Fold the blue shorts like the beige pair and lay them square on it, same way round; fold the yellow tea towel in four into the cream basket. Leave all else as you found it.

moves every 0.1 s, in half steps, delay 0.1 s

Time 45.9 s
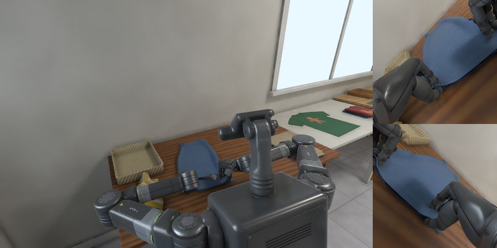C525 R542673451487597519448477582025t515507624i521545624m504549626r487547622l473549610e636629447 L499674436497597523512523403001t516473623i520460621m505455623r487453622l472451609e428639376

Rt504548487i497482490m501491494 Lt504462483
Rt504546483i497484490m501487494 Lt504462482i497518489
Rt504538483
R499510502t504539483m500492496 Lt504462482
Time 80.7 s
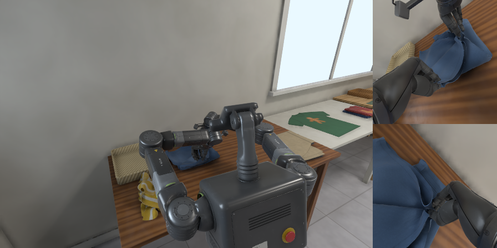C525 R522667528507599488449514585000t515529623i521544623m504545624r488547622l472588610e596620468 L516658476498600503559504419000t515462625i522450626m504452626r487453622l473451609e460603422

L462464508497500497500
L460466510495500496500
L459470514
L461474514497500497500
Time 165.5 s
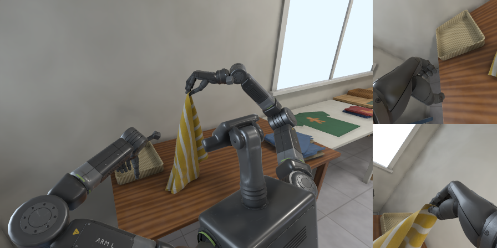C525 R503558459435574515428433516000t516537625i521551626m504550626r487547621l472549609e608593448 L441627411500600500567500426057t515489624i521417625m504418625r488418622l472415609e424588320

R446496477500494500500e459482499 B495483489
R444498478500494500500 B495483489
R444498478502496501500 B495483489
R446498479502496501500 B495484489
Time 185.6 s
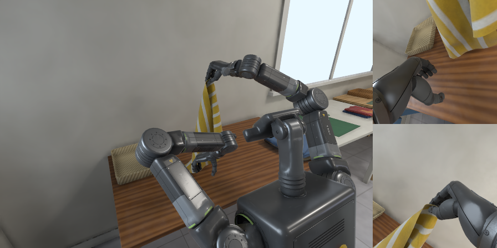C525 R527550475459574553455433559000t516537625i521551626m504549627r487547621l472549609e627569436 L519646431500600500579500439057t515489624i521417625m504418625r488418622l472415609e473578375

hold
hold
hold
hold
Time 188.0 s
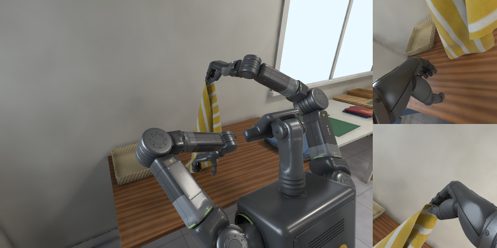C525 R527550475459574553455433559000t516537625i521551626m504549627r487547621l472549609e627569436 L519646431500600500579500439057t515489624i521417625m504418625r488418622l472415609e473578375

hold
hold
hold
hold
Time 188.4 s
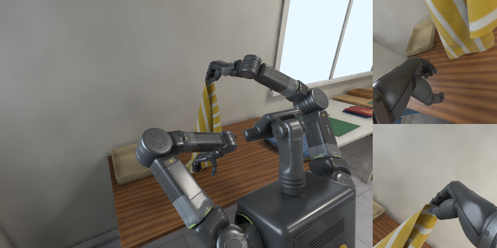C525 R527550475459574553455433559000t516537625i521551626m504549627r487547621l472549609e627569436 L519646431500600500579500439057t515489624i521417625m504418625r488418622l472415609e473578375

hold
hold
hold
R496506499
R491516502e499502502 L502500499
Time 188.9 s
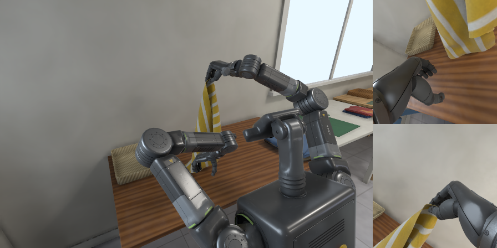C525 R527550475459574553455433559000t516537625i521551626m504549627r487547621l472549609e627569436 L519646431500600500579500439057t515489624i521417625m504418625r488418622l472415609e473578375

R482528505 L506500502500498500500
R475534508 L509502506
R466538511 L513502512500496500500
R458536516499498502500 L516502519500494500500
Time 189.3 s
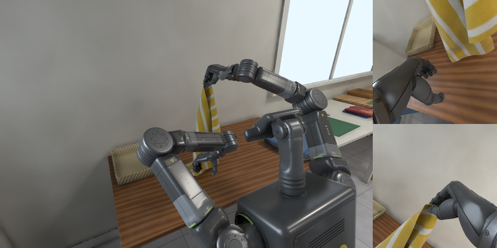C525 R524555477459574553455433559000t516537625i521551626m504549627r487547621l472549609e626570437 L520646432500600500580500439057t515489624i521417625m504418625r488418622l472415609e474578376

R452528518501496502500 L521502529500490500500
R447524521501494502500 L523504537500488500500
R442522522504494501500 L527506547500488500500
R440522523503494503500e452514508 L528508551500488500500
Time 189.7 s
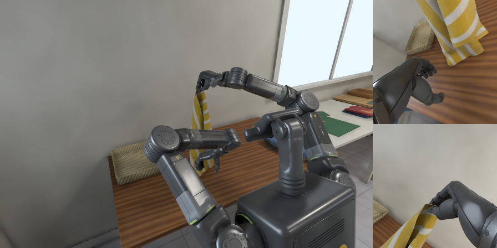C525 R514561481457574553454432558000t516537625i521551626m504549627r487547621l472549609e619574439 L523647437500600500583500444057t515489624i521417625m504418625r488418622l472415609e480579382

R440524523503492503500e455516506 L529508554502488501500
R444526522503490503500 L526508555502488501500e552514539
R449532519503486503500 L524508558502488501500e551514535
R454534518503482503500 L521508562500488500500e550522536
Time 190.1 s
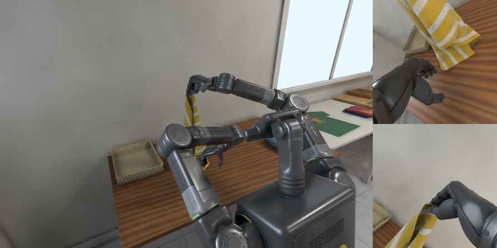C525 R502567486454572551452431554000t516537625i521551626m504549627r487547621l472549609e611577441 L529649448500600500587500451057t515489624i521417625m504418625r488418622l472415609e489582390

R457540519501478502500 L518510563500488500500e538548544
R457542519501476502500 L513508568502488501500e529564545
R460544516501476502500e486528513 L508510569502490501500e531574546
R463544513503478503500e483540518 L507510566502490501500e536572541
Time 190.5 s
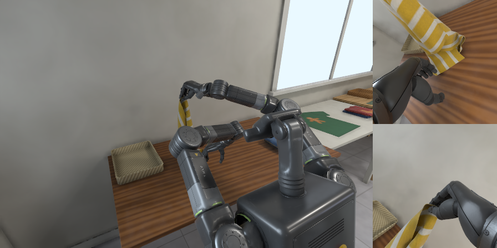C525 R493574490446571546446429546000t516537625i521551626m504549627r487547621l472549609e606584444 L532652461500600499591500459057t515489624i521417625m504418625r488418622l472415609e498590398

R475534510503484503500 L506508554502492501500e534564534
R484524506501488502500 L504504538502494501500e527546522
R492512500 L501502519e515528512
hold
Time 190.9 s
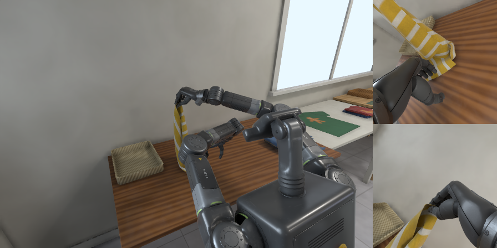C525 R487582493440569540442428538000t516537625i521551626m504549627r487547621l472549609e604590447 L533654473500600500593500464057t515489624i521417625m504418625r488418622l472415609e504601404

R499498496 L499498498
hold
hold
hold
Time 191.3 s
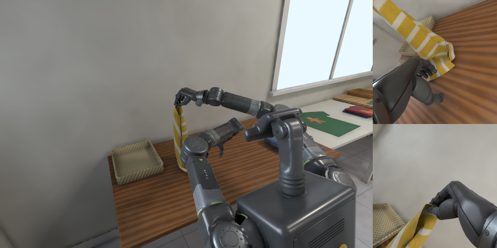C525 R487582492439569539442428538000t516537625i521551626m504549627r487547621l472549609e604590448 L533654473500600500593500464057t515489624i521417625m504418625r488418622l472415609e504603405

hold
hold
hold
hold
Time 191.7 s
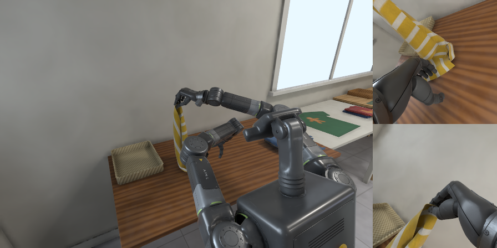C525 R487583492439569539442428538000t516537625i521551626m504549627r487547621l472549609e604590448 L533654474500600500593500464057t515489624i521417625m504418625r488418622l472415609e504603405

hold
hold
hold
L499498502502498501500t500494500i500505500m500505500r500505500l500506500
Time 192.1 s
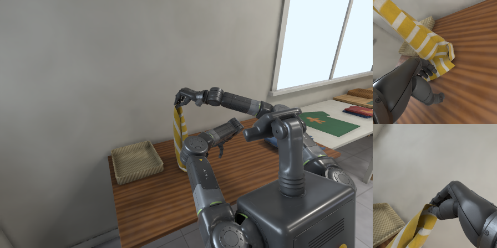C525 R487583492439569539442428538000t516537625i521551626m504549627r487547621l472549609e604590448 L533654474500600500593500464057t515489624i521417625m504418625r488418622l472415609e504603405

L496498507504496501500
L494500515506492502500i500505500m500505500r500505500l500505500
L490502520508490502500t500496500i500505500m500504500r500504500l500503500e512520508
L489508524510488503500t500496500i500502500m500501500e514530510
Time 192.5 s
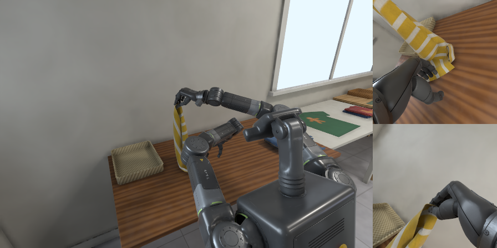C525 R487583492439569539442428538000t516537625i521551626m504549627r487547621l472549609e604590448 L533654475499600502594502467047t515484624i521422625m504423625r488423622l472421609e506603405

L484514527512488503500t501483498i500508499m500504499
L482518528514486504500t500500501i500501500m501500500
L481524526514484504500t501491498i500506499m500504499e516534509
L481530524514484504500t499507501i500497501m500500501e516544511
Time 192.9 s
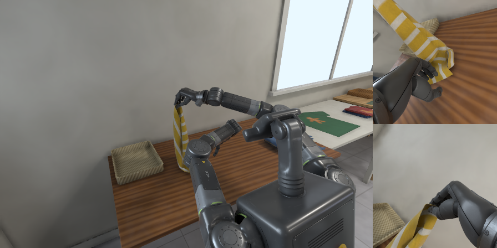C525 R487583493439569539442428538000t516537625i521551626m504549627r487547621l472549609e604590448 L530657481497600509597506475031t516474624i521429625m504426625r488425622l472423609e508608407

L478534521514484504500
L476538518512488503500
L477542516510492503500i500499500
L478544511e500544506
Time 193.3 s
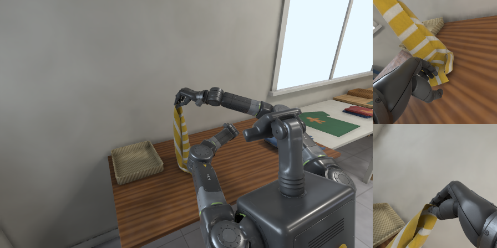C525 R487583493439569539442428538000t516537625i521551626m504549627r487547621l472549609e604590448 L526664486493598517599510486039t515480624i521426626m504426626r488425622l472423609e510615409

L481546507502498501500e499546504
L482540504
L489530501
L494514500
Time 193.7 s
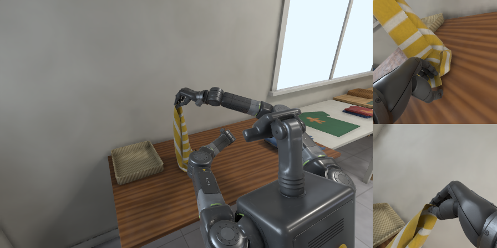C525 R487583492439569539442428538000t516537625i521551626m504549627r487547621l472549609e604590448 L522673489492598518599510488040t515481624i521426626m504426626r488425622l472423609e510623409

hold
Lt501500500
hold
hold
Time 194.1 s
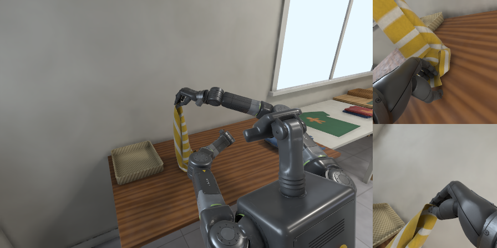C525 R487582492439569539442428538000t516537625i521551626m504549627r487547621l472549609e604590448 L521674489492598519599510488040t514481624i521426626m504426626r488425622l472423609e510624409

hold
hold
hold
hold
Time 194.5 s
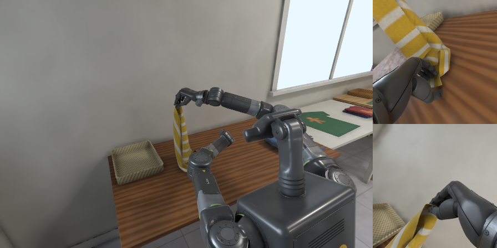C525 R487583492439569539442428538000t516537625i521551626m504549627r487547621l472549609e603591448 L521674489493598519599510488040t514481624i521426626m504426626r488425622l472423609e510624409

Lt502500501
hold
Li500502500m500502500r500502500l500502500
L497506497t501494500i500506500m500506500r500506500l500505500
